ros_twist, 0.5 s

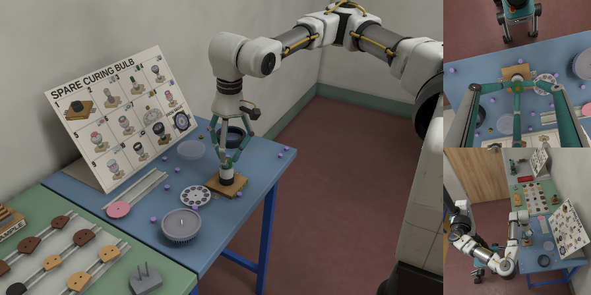R 493 -99 89, 0 0 -100, 66 75 1, 24, tips 0 -17 200, 16 10 199, -17 10 199. Base. Camera 100 528 644, 45 -69 -57, -83 -55 0

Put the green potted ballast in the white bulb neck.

twist: {linear: {x: 0.001, y: 0.000, z: -0.015}, angular: {x: 0.00, y: 0.00, z: 0.00}}
gripper: {position: 0.028}
thumb: {thumb_x: 0.000, thumb_y: -0.006, thumb_z: 0.002}
index: {index_x: 0.010, index_y: 0.006, index_z: 0.003}
middle: {middle_x: -0.008, middle_y: 0.005, middle_z: 0.002}
cmd_vel: {linear: {x: 0.000, y: 0.000}, angular: {z: 0.000}}
